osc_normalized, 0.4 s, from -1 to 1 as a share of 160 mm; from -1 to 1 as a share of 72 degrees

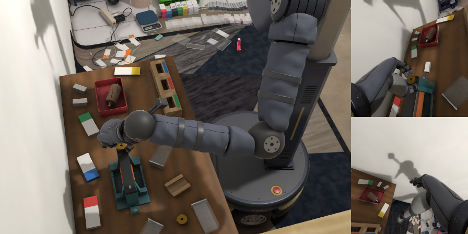R 542 6 403, 0 0 -100, 100 0 0, 96, tips 15 -12 123, 21 106 124, 4 106 125, -13 107 122, -28 104 102. L 514 366 107, 0 -1 -100, -78 62 0, 30, tips 19 -24 124, 25 -70 125, 5 -68 125, -10 -41 57, -22 -41 52. Camera 360 993 1029, 0 -62 -79, -100 1 -1

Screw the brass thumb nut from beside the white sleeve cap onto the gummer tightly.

[0.000, 0.000, 0.000, 0.000, 0.000, 0.000, -1.00, 0.000, 0.000, 0.000, 0.000, 0.000, 0.000, 0.000, 0.000, 0.000, 0.000, 0.000, 0.000, 0.000, 0.000, 0.000, -0.011, -0.006, -0.004, 0.006, 0.002, 0.342, 0.32, -0.008, -0.001, 0.000, -0.006, 0.000, 0.000, 0.005, -0.002, 0.006, -0.004, -0.003, 0.025, 0.003, 0.013, 0.048]
